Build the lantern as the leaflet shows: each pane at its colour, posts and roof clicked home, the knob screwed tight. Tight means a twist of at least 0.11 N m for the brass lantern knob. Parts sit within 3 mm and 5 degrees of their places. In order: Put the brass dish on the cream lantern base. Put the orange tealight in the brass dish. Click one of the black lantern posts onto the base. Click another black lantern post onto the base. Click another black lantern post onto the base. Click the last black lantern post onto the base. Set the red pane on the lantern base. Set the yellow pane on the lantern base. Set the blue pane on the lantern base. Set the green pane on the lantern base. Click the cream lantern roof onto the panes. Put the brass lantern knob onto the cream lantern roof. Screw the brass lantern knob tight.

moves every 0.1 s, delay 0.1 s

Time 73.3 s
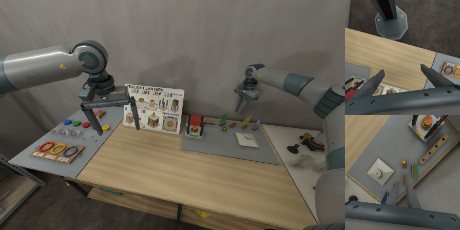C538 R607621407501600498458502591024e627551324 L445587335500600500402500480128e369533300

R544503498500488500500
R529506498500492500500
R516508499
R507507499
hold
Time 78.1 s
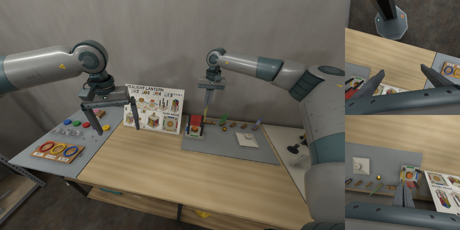C538 R546602394500600500402500519002e609541337 L445587335500600500402500480128e369533300

R499500499
hold
hold
R500502499
R500504498501500500500
R500506498
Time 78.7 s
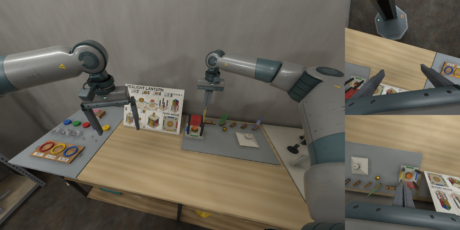C538 R545603394500600500402500519002e609541337 L445587335500600500402500480128e369533300

R499506498
R499508498
R499509498
hold
R500503499
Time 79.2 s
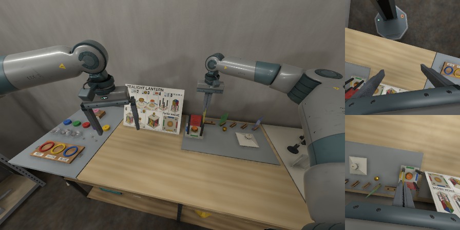C538 R545606394500600501402500519002e609543337 L445587335500600500402500480128e369533300

hold
hold
hold
R499503499
R499509499
R499520499
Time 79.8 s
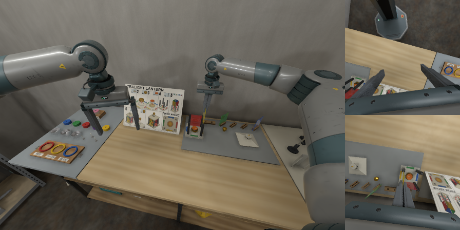C538 R545607394500600501402500519002e609543337 L445587335500600500402500480128e369533300

R499530499
R500539498
R500543498
R500539498
R499533499
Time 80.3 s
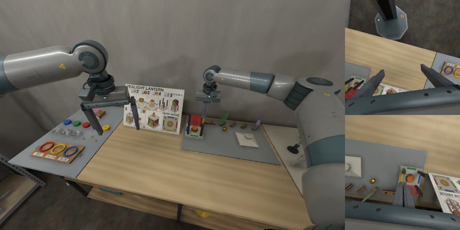C538 R545621394500600501402500519002e610549337 L445587335500600500402500480128e369533300

R499524499e496510503
R499517499500500500516
R499510498
hold
hold
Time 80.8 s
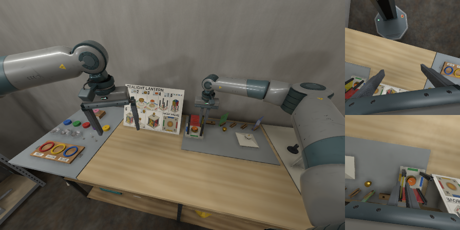C538 R545630394500600500402500519018e610554338 L445587335500600500402500480128e369533300

R500498499
R500493499
R500487499
R500476499
R501468499
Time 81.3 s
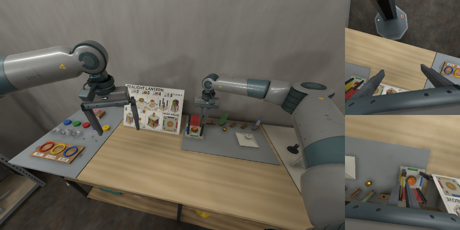C538 R545628394500600501402500519018e610553338 L445587335500600500402500480128e369533300

R507467499500502500500
R515472500500504500500
R529482502500507500500
R543490503500510500503
R555496504500513499500
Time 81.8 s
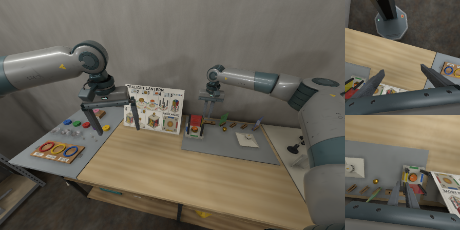C538 R551618394500600501403500524018e613549336 L445587335500600500402500480128e369533300

R564500505500515499500e527500480
R569501505499516499500
R571502505499516499500
R571502505499516500500
R571502505500516499503
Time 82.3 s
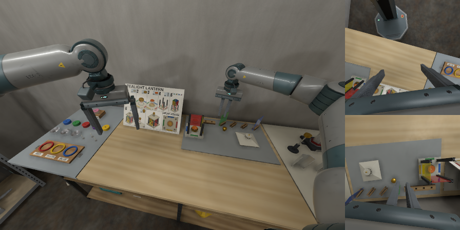C538 R577617397500600500410501543021e624548327 L445586335500600500402500480128e369533300

R571502505500517499500
R571502505500517499500
R571502505500517499500e512502489
R570502505500516499500e509500491
R571502505500516499500
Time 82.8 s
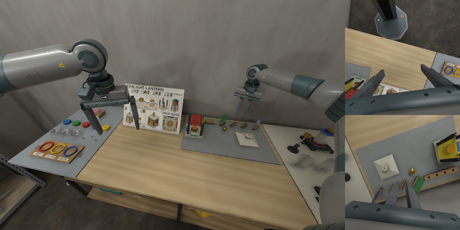C538 R605619400500600499422501563024e632551320 L445587335500600500402500480128e369533300

R570502505500516499500
R569501505500516499500
R566502505500516499503
R557502504500514498500
R545504503500511498500
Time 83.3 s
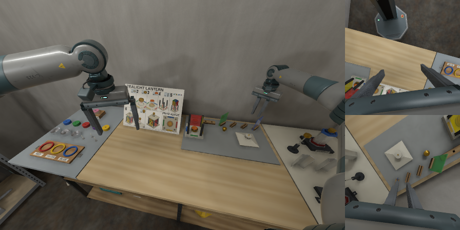C538 R633621402500600498438502578027e634552318 L445587335500600500402500480128e368533300

R529506501500507499500
R516508500
R507507500
hold
R500500499501500499500
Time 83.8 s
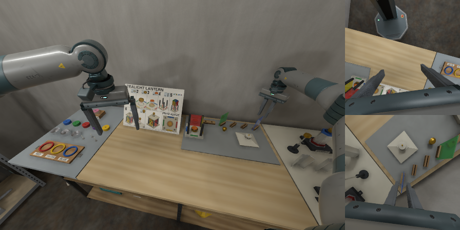C538 R643624403501600497445503583027e632553320 L445587335500600500402500480128e368533300

hold
hold
hold
hold
R499503499
R500508500
